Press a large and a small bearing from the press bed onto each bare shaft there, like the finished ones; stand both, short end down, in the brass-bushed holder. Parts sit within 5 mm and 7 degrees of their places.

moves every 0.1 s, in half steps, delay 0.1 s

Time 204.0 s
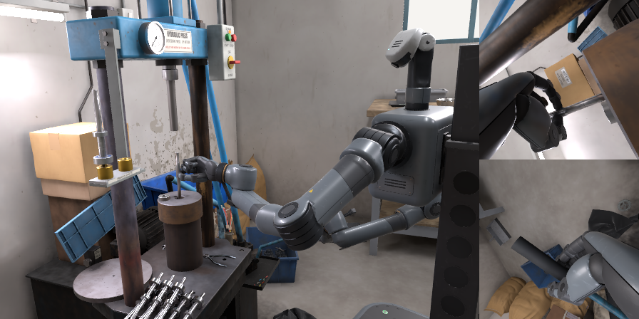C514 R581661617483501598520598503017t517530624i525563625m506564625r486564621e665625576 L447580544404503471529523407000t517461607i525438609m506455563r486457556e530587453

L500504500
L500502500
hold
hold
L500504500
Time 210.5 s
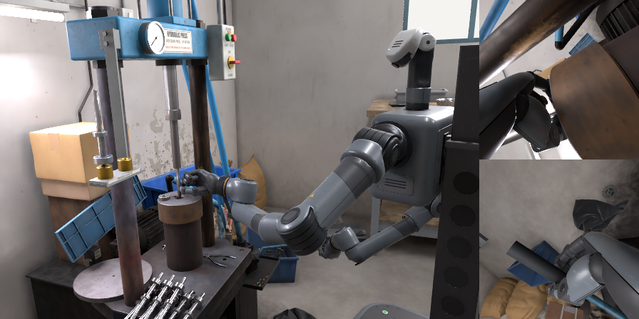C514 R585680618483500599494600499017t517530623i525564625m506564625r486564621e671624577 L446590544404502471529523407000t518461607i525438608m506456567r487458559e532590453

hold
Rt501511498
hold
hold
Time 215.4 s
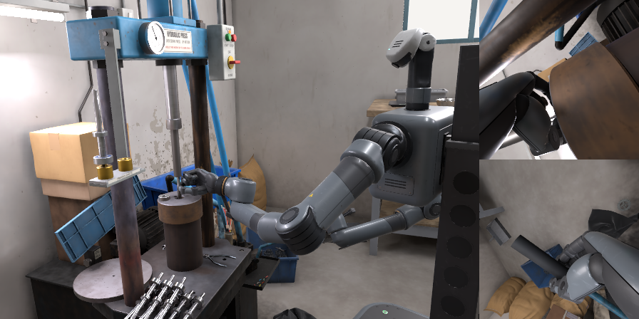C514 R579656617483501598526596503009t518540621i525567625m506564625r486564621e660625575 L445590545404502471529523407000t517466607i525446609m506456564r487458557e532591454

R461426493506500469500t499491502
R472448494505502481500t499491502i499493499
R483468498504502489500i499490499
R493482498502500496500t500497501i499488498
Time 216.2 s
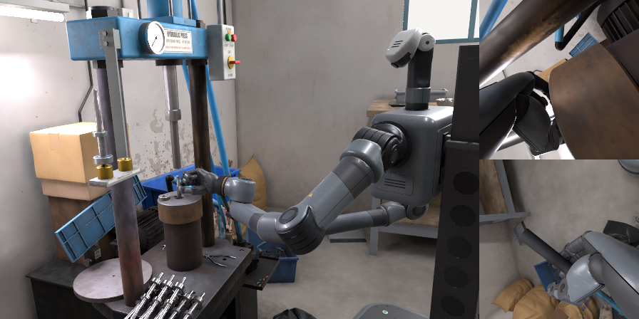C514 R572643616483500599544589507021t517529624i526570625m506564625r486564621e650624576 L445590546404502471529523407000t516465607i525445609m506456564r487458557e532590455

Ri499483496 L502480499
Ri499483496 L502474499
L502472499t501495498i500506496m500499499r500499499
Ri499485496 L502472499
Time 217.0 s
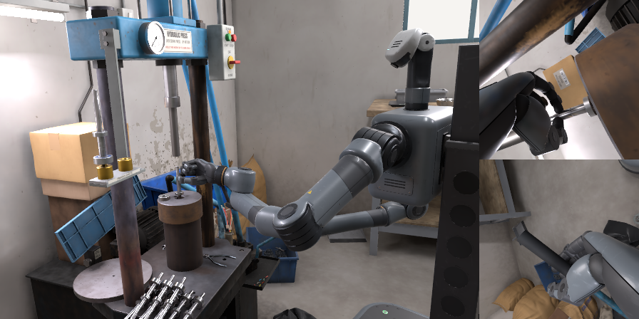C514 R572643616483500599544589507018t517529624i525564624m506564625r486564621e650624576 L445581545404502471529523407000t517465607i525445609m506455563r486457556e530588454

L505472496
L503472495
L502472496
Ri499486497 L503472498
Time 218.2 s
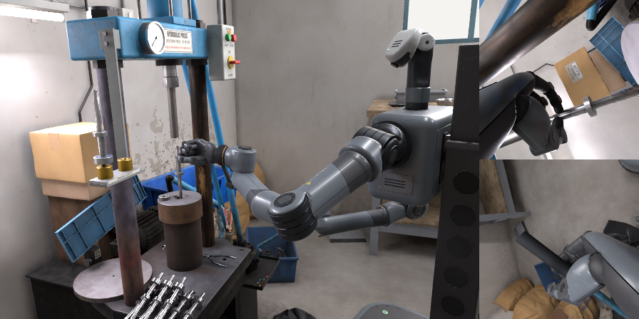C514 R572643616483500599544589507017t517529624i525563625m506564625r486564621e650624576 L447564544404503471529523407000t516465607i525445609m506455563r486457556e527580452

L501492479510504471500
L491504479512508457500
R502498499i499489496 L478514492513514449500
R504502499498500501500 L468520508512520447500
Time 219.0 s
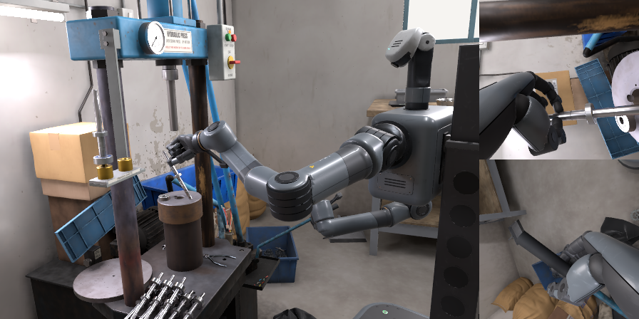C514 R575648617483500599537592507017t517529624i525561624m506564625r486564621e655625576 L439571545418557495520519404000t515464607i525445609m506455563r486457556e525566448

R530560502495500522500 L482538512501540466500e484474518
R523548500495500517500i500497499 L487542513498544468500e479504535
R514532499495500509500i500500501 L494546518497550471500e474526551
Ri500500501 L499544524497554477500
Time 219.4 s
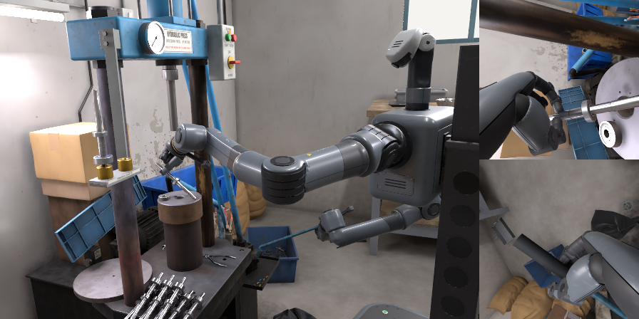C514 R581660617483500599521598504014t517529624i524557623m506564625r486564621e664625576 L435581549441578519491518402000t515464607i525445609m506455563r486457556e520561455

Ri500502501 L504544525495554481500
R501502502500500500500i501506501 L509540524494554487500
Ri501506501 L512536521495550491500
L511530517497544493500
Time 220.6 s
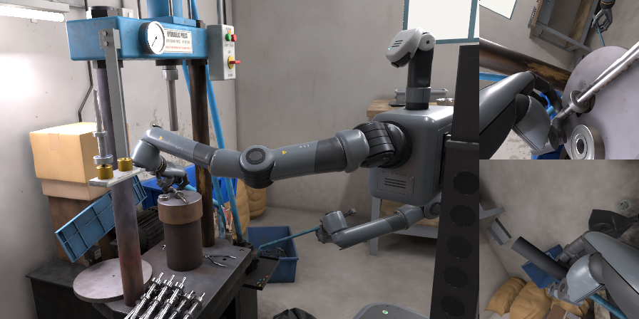C514 R581661617483501599520598503017t517530624i525563624m506564625r486564621e665625575 L442598559483587547425519437000t516465608i525445609m506455563r486457556e510562493

Lt500501500i500499500
Lt500502500i500498500
Lt500502500i500497500
Lt500503500i500496500
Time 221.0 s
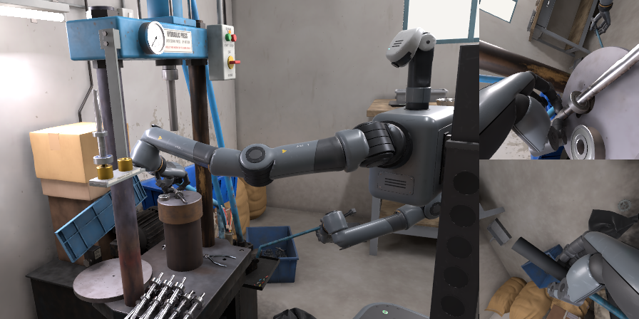C514 R581661617483500599520598503017t517530624i525563624m506564625r486564621e665625575 L442598559484587547424520438001t515467608i525444609m506455563r486457556e510562493

Lt501509500i501488500m500501505r500502504
Lt502511501i502486500m500500506r500501505
Lt502512502m500500506r500500506
Lt503509501i500498500m500500506r500501506
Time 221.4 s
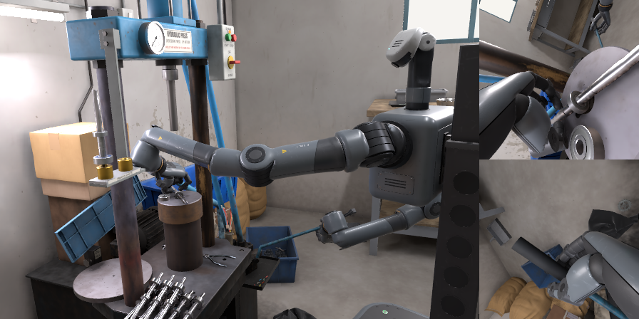C514 R581661617483500599520598503017t517530624i525563624m506564625r486564621e665625575 L442598559484587547424520438011t516473607i526434609m506456567r487459559e510562493

L497506500499500498500t503506500i500502500m500501505r500501505
Li500503500m500501504r500502504
L499506498t503502501i500502500
Lm500500501
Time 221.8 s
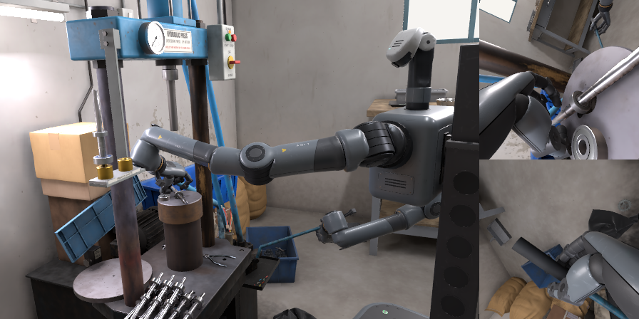C514 R581661617483500599520598503017t517530624i525563624m506564625r486564621e665625575 L442598560484587546424519438018t517479606i526433609m506456574r487460566e510561494

Lt502501501m500500501
Lt502500501
L499504498
L499498498t502499501
L500490497t502499500
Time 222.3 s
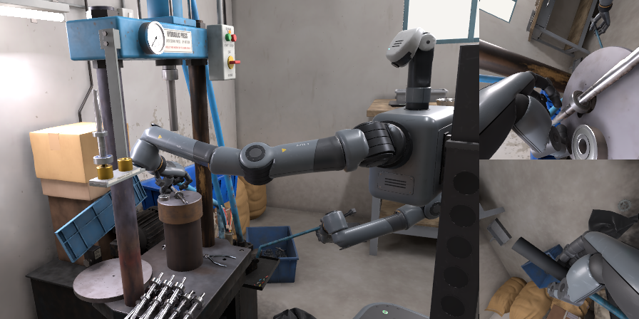C514 R581661617483500599520598503017t517530624i525563624m506564625r486564621e665625575 L442597559484587546424519438016t518478607i526433609m506456575r487460566e510561494

L499474493499496498500t501499500
L499460486497490500500t499498500
L500458474492482499500t498497500
R500500500 L501462463489474499500
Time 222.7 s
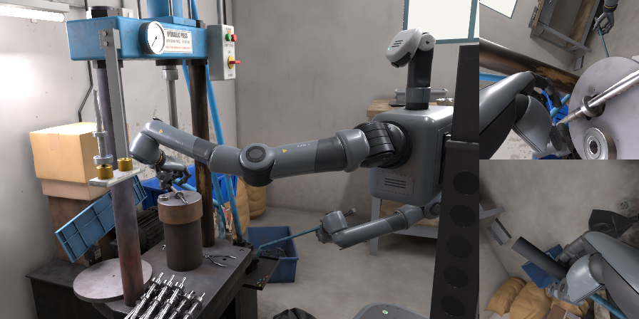C514 R581661617483500599520598503017t517530624i525563624m506564625r486564621e665625575 L441592557482588543428518433015t519476607i526433609m506456575r487460566e510561491

L507468461486468498500e510496413
L515476468484462500500e513490410
L523486481484460500500e519496421
L529496495486460501500e519492434
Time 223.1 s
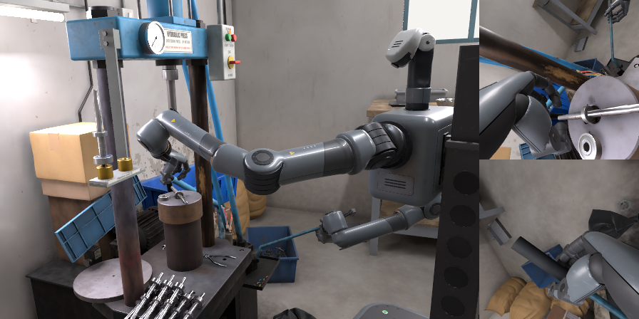C514 R581661617483500599520598503017t517530624i525563624m506564625r486564621e665625576 L444586549473593525451508413013t517474607i526433609m506456575r487460566e513560469

L529502505489460499500
L529506510492458499500
L524508511496458498500
L519510511498458497500
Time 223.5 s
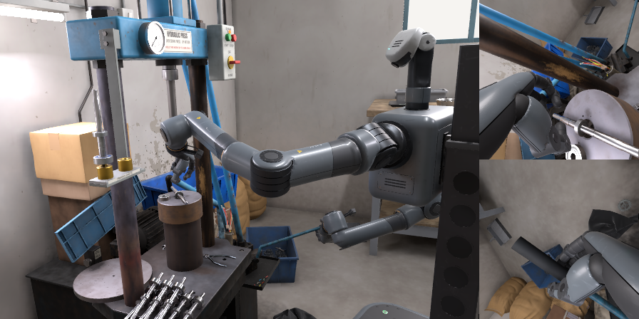C514 R581661617483500599520598503017t517530624i525563624m506564625r486564621e665625575 L450587550468594508480502402013t517474607i526433609m506456575r487460566e517557459

L511510507502458496500
L507508505506460498500
L502506503509460498500
L501504504510458497500
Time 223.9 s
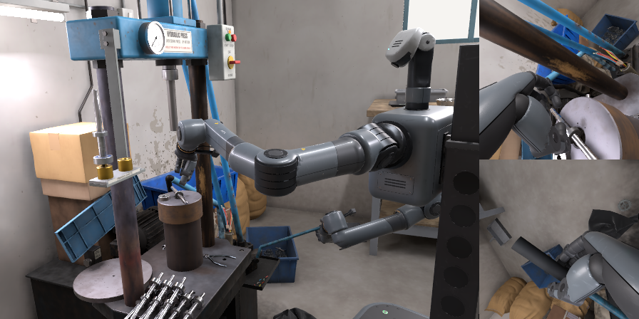C514 R581661617483500599520598503017t517530624i525563624m506564625r486564621e665625575 L451588551468595502507504400013t517474607i526433609m506456575r487460566e518556456

L501506502510460497500
L500506500513462497500
L500502497516462497500
L502502496516460497500
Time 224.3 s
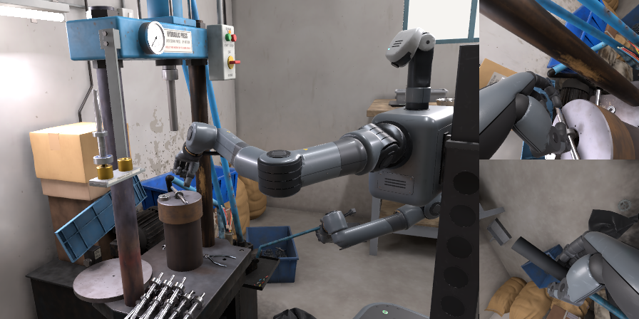C514 R581661617483500599520598503017t517530624i525563624m506564625r486564621e665625575 L451589551470595502540514409013t517474607i526433609m506456575r487460566e521556452

L502502496515460496500
L505500496516460495500e507504489
L508498494518458493500
L509498493518456493500
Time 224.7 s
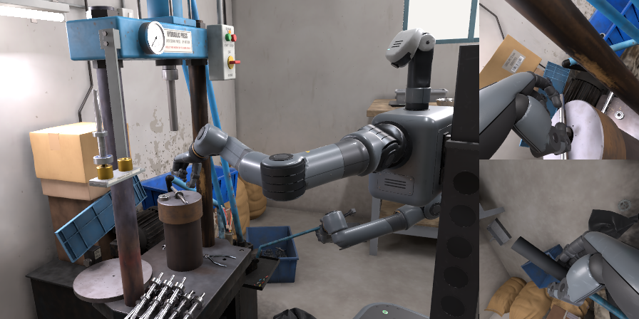C514 R581661617483500599520598503017t517530624i525563624m506564625r486564621e665625575 L452590550472596504563521425013t517474607i526433609m506456575r487460566e522557450

L511498491519454492500
L511498491521450491500
L511498488524444488500
L510498487526440487500
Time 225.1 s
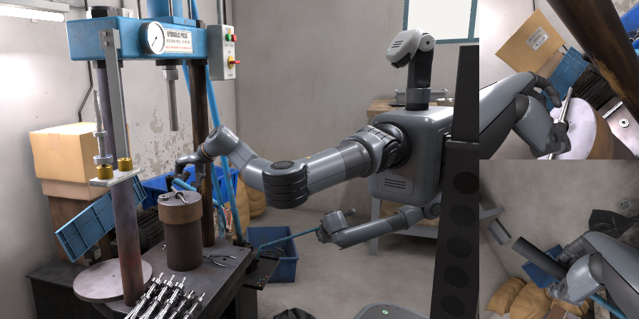C514 R581661617483500599520598503017t517530624i525563624m506564625r486564621e665625575 L455589548476597511589526462013t517474607i526433609m506456575r487460566e523563450

L506502485524436486500
L500502484523434481500
L493506485524432478500
L488508484524430478500
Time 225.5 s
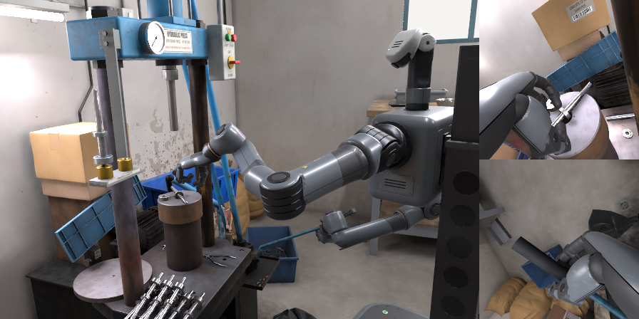C514 R581661617483500599520598503017t517530624i525563624m506564625r486564621e665625575 L455589545481596518598518506013t517474607i526433609m506456575r487460566e522569453

L483510485522430477500e484524551
L482510487520432477500
L483514488515442480500
L488518492510454487500
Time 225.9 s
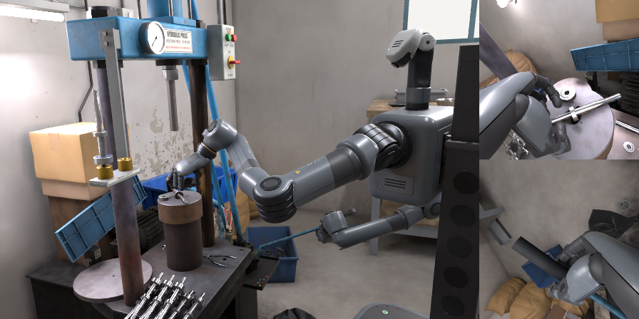C514 R581661617483500599520598503017t517530624i525563624m506564625r486564621e665625575 L452592542485595526583498555013t517474607i526433609m506456575r487460566e519575464

L492516493505472493500
L498510497502488496500
L499506498
hold
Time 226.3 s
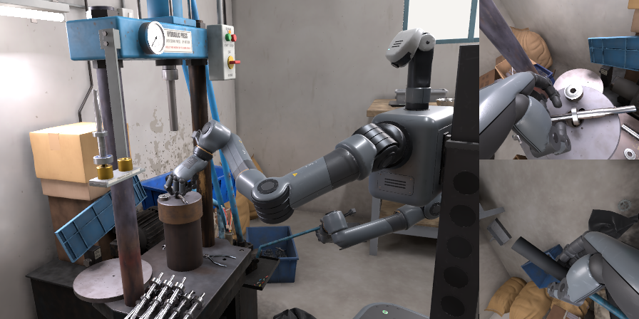C514 R581661617483500599520598503017t517530624i525563624m506564625r486564621e665625575 L450595541486595527571491569013t517474607i526433609m506456575r487460566e518578470

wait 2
L498502501
L494506502500504500500
L491512502500506500500
L493514501501506502500
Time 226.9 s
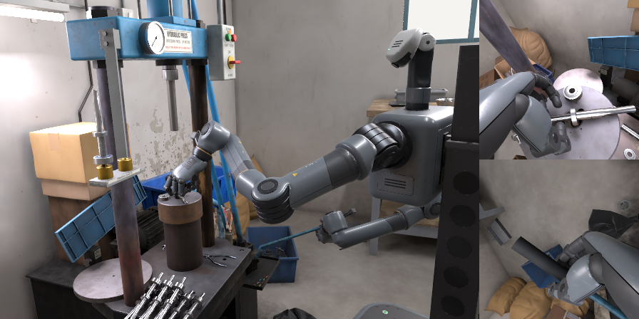C514 R581661617483500599520598503017t517530624i525563624m506564625r486564621e665625575 L450595541486595527572491568013t517474607i526433609m506456575r487460566e518578470

L497512500501504502500
L500508500500502500500
L500506500
L500506500
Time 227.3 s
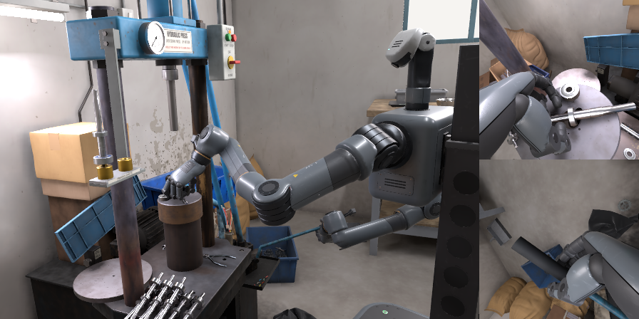C514 R581661617483500599520598503017t517530624i525563624m506564625r486564621e665625575 L449598541487595528575491566013t517474607i526433609m506456575r487460566e518579469

L500504500
L500502500t500501500
L500502500t500496500i500505500
hold
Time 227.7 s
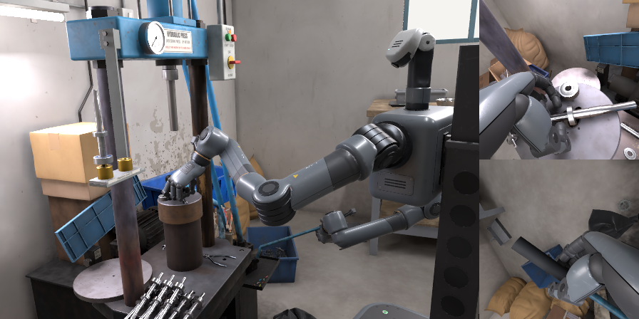C514 R581661617483500599520598503017t517530624i525563624m506564625r486564621e665625575 L449599541487595528575491566013t517474607i526433609m506456575r487460566e518579469

Li500505500
Lt500497500i500505500
Li500505500
Lt500498500i500505500
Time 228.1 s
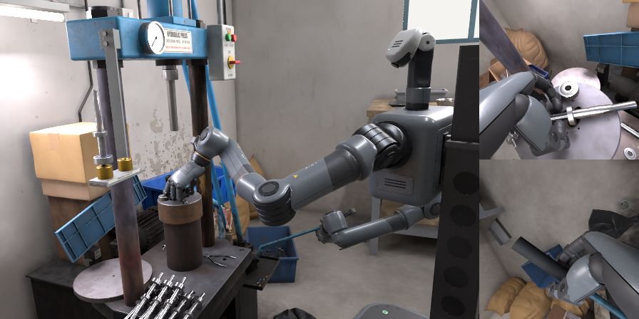C514 R581661617483500599520598503017t517530624i525563624m506564625r486564621e665625575 L449599541487595528575491566005t517470607i525440609m506456575r487460566e518579469

Lt500498500i500505500
Lt500497500i500505500
Lt500496500i500505500
Lt500500499i500501500
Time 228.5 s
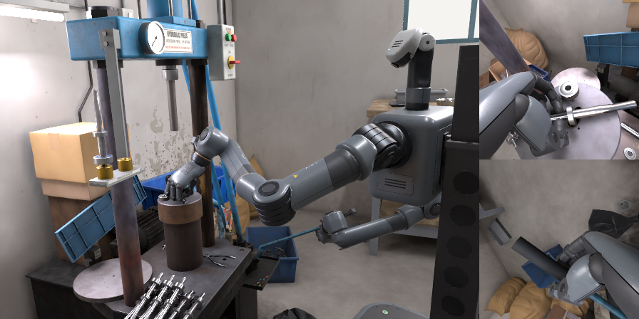C514 R581661617483500599520598503017t517530624i525563624m506564625r486564621e665625575 L449599541487595528575491566000t517467608i525446610m506456575r487460566e518579469

L500502500t501497498i500503497m500500499r500500499
Lt501493497i500506495m500500497r500500497
Lt501491496i499508494
L500502500m500500497r500500497
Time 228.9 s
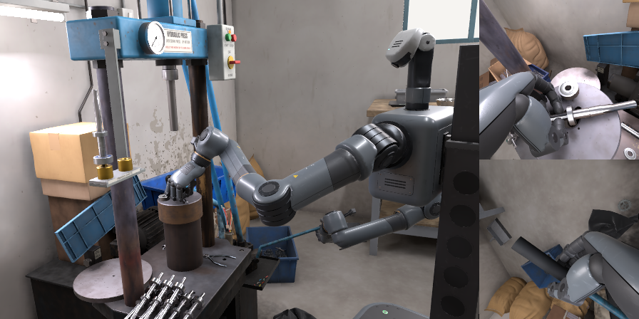C514 R581661617483500599520598503017t517530624i525563624m506564625r486564621e665625575 L449599541487595528575491566000t517467607i525446609m506456573r487460565e518579469

L500504500t501494498i499506497m500500497r500500497
L500506500t501496499i500504498m500500497r500500497
Li500505498m500500497r500500497
Lt501495498m500500497r500500497
Lt501494498i499506497m500500497
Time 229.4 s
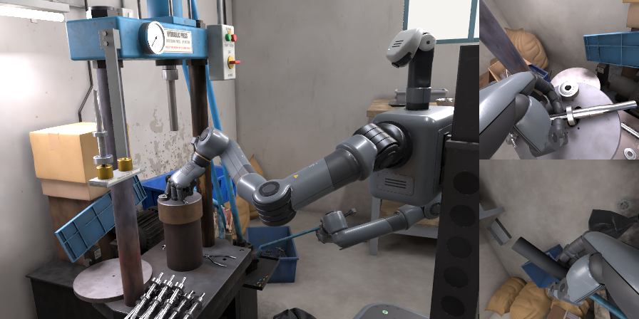C514 R581661617483500599520598503017t517530624i525563624m506564625r486564621e665625575 L449599541487595528575491566000t517466607i525446609m506456568r487460560e519579469

Lt501493497i499507496m500500497r500499498
Lt501492497i499508495m500500497
Lt501491497i499509495r500499499
L500500500t502491497m500499498r500499499
Lr500499499
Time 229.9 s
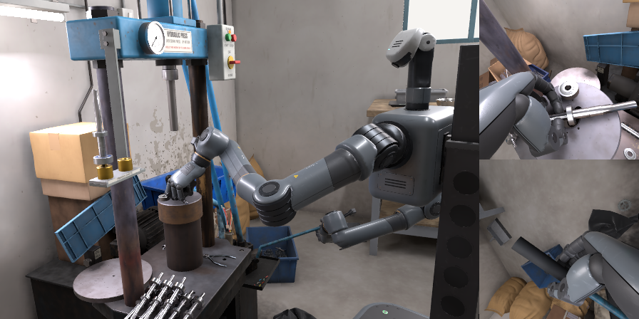C514 R581661617483500599520598503017t517530624i525563624m506564625r486564621e665625575 L449599541487595528575491566000t517466607i525447609m506456564r487459558e519579469

L500498500r500499499
L500490500t502492497i499508495r500499499
L500476500t502495498i500505497
L501460502t502497499
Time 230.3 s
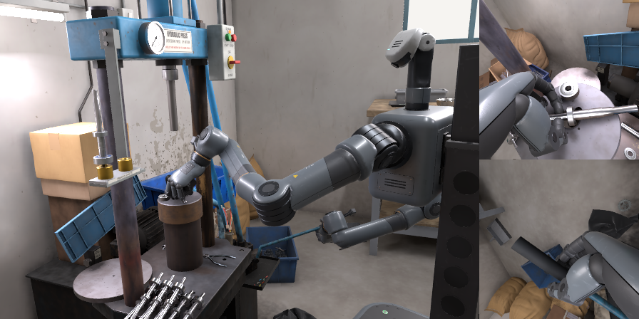C514 R581661617483500599520598503017t517530624i525563624m506564625r486564621e665625575 L449598541487595528574491566000t517466607i525446609m506455563r486458556e518579469

L503450500498502501500t502496498
L500448497493512503500
L499454496487522506500t501494497
L502466496479532506500t501493497i499506496
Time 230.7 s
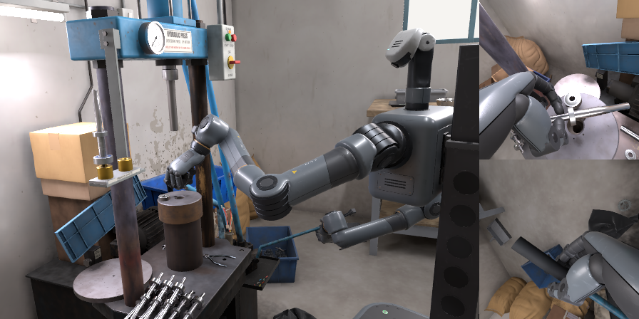C514 R581661617483500599520598503017t517530624i525563624m506564625r486564621e665625575 L449588540487596525578495562000t517467608i525446609m506455563r486457556e517576470

L502476496471542508500t501492496i499507495
L503482500466546509500t501491496i499508495
L506484508465546510500i500509494e496466485
L507484515463544512500
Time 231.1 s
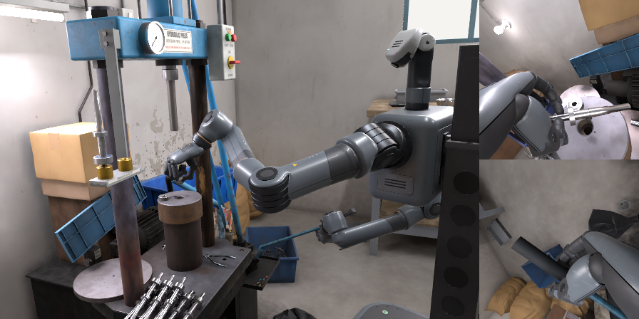C514 R581661617483500599520598503017t517530624i525563624m506564625r486564621e665625575 L449584540486599507593510534000t517467608i525446609m506455563r486457556e516570467

L506482521460542511500t502489495i499510494
L504482527461542508500
L504480530459542507500
L503478529459542507500
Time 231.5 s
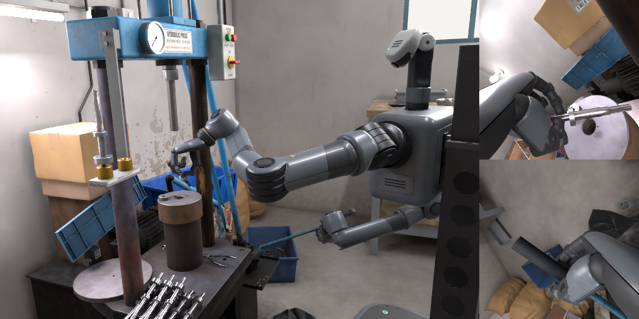C514 R581661617483500599520598503017t517530624i525563624m506564625r486564621e665625575 L450580544477595479597522493000t517467608i524447610m506455563r486457556e514563469

L501476530458542508500
L498476527458540508500
L496476524458540508500
L488476517459542510500
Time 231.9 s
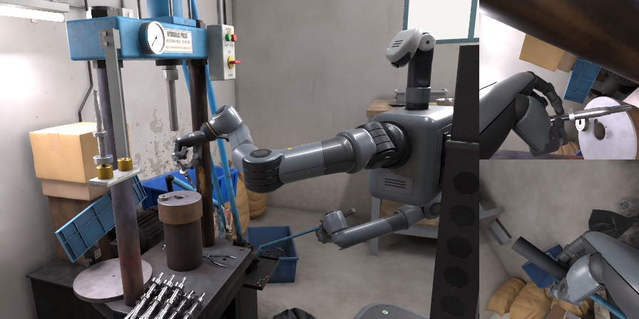C514 R581661617483500599520598503017t517530624i525563624m506564625r486564621e665625575 L449574550462583459588519457000t517467608i524447610m506455563r486457556e512559473

L482478512459542510500
L477478506459540513500
L474480503459540513500
L470482501459538513500
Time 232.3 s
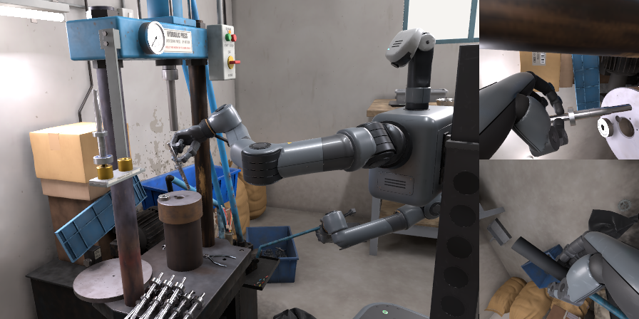C514 R581661617483500599520598503017t517530624i525563624m506564625r486564621e665625575 L444569551444567451572509431000t517467608i524447610m506455563r486457556e512555473

L466484502457538514500
L464490503454538513500
L465496505454536513500e499482496
L469502507460530511500
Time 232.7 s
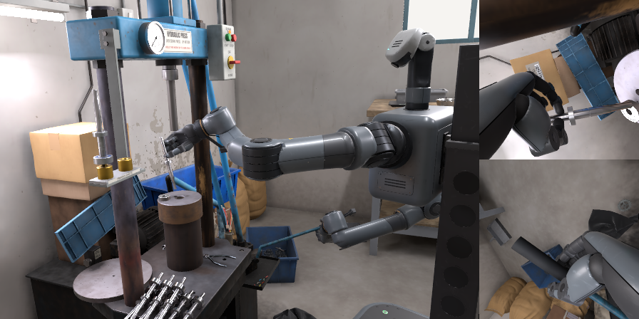C514 R581661617483500599520598503017t517530624i525563624m506564625r486564621e665625575 L435566552423541451547485413000t517466608i524447610m506455563r486457556e512551471

L478510507466524509500
L485514507475518504500
L494512505488510502500
L498508501496504501500
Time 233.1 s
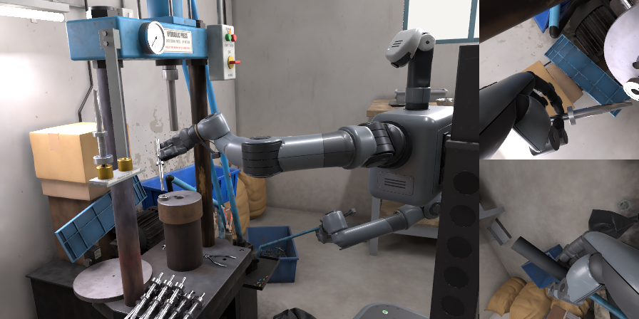C514 R581661617483500599520598503017t517530624i525563624m506564625r486564621e665625575 L431568553415529455536470412000t517466608i524447610m506455563r486457556e512551471

hold
hold
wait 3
L503500500
hold
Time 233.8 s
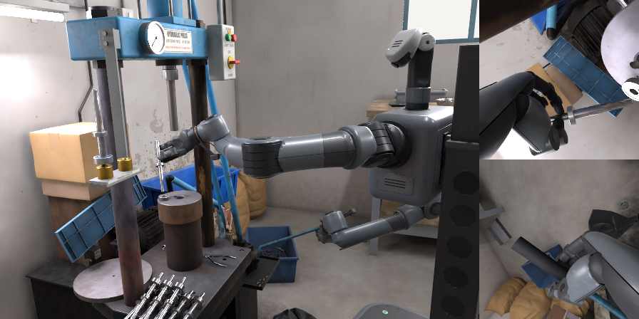C514 R581661617483500599520598503017t517530624i525563624m506564625r486564621e665625575 L431569553415528456536470412000t517466608i524447610m506455563r486457556e512551471

hold
hold
L501502502
L503506500
L503510500500498497500
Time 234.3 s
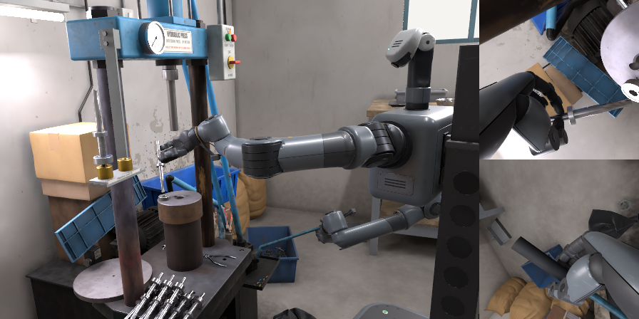C514 R581661617483500599520598503017t517530624i525563624m506564625r486564621e665625575 L431570553415528456536470412000t517466608i524447610m506455563r486457556e512551471

L501512502
L501510502
L501510502
L499504506
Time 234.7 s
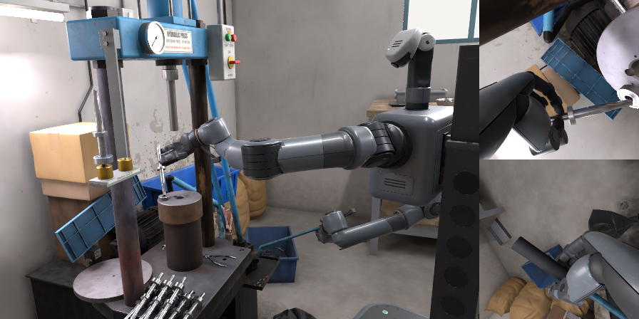C514 R581661617483501599520598503017t517530624i525563624m506564625r486564621e665625575 L431572553416530455537470412000t517466608i524447610m506455563r486457556e512552472

L498502507501500502500
L499498506505500503500t503490496
L502496499511500504500
L506492488519500505500
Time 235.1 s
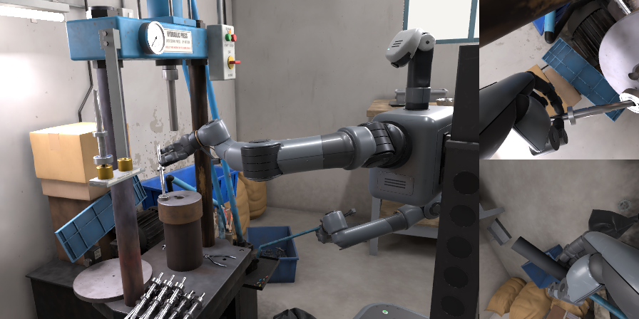C514 R581661617483501599520598503017t517530624i525563624m506564625r486564621e665625575 L431572555415529456537473411000t517466608i524447610m506455563r486457556e512553472

L508492478529500507500
L509492473533500509500
L507490471530500509500
L508490475527502509500
